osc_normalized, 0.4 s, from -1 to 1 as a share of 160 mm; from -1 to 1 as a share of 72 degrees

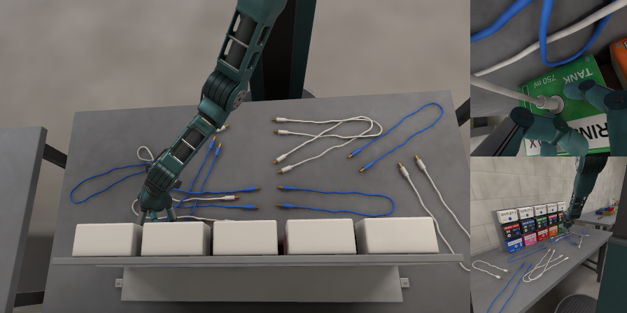R 554 -406 813, 68 -24 -69, 71 47 53, 38, tips 0 29 106, 25 14 152, -20 11 148. Base. Camera 684 -53 1799, -33 -10 -94, 2 99 -11

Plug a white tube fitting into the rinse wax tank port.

[0.000, 0.000, 0.000, 0.000, 0.000, 0.000, 0.54, 0.000, 0.000, 0.000, -0.059, -0.033, 0.007, 0.035, -0.026, 0.038, -0.002, 0.000, 0.000]
